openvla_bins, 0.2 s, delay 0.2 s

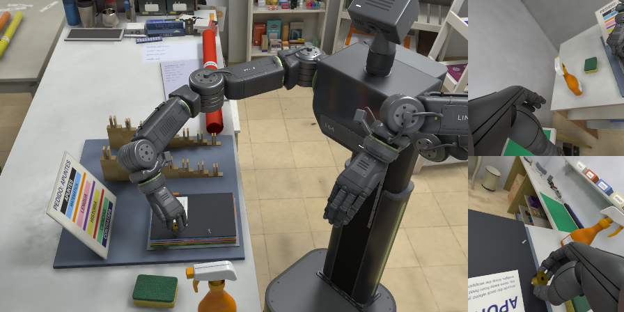R -145 171 1190, -1 75 66, 72 46 -52, 14, tips 12 26 104, 20 53 105, 5 52 105, -9 36 47, -18 35 43. L 216 92 940, -1 75 66, 75 -43 50, 81, tips 13 10 103, 18 -89 104, 3 -90 105, -11 -90 102, -24 -88 86. Base. Camera 990, 1 -75 -66

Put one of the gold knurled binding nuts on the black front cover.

128 131 131 128 128 128 2 128 128 128 128 128 128 128 128 128 128 128 128 128 128 128 128 128 128 128 128 128 255 128 128 128 128 128 128 128 128 128 128 128 128 128 128 128 128 128 128
